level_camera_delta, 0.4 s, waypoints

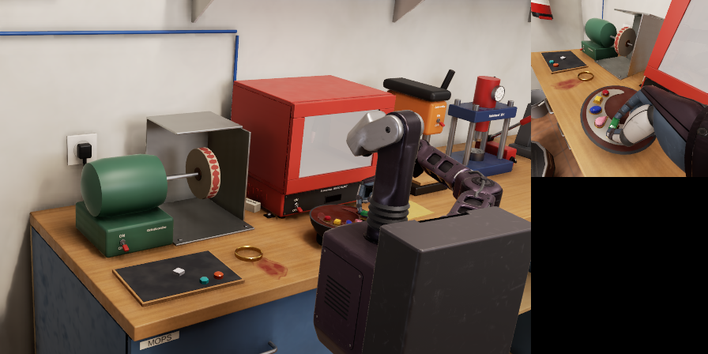R 307 627 1603, -23 86 -45, -89 0 46, 10, tips 13 22 104, 13 53 106, 6 38 55, -8 35 49, -18 34 44. Base. Camera 733, 3 33 94, 100 -8 0

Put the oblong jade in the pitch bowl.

R502505502500500500490t500505499i501494498m500499501r500500501l501500500 B500500500
